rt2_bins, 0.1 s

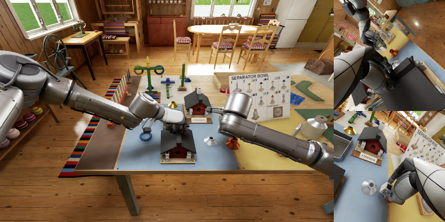R 649 -255 152, -1 0 -100, 94 -34 0, 6, tips 16 34 134, 18 65 135, 7 48 68, -11 46 60. L 633 -54 143, 25 -17 -95, -2 98 -18, 17, tips 15 -31 134, 25 -64 135, 8 -65 134, -11 -47 60. Base. Head 0 38. Camera 143 -1 646, 79 0 -62, 0 -100 0

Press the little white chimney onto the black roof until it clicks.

0 128 128 128 128 128 128 255 128 128 128 128 128 128 128 128 128 128 128 128 128 128 128 128 128 128 249 128 128 128 128 128 128 128 128 128 128 128 128 128 128 128 128 128
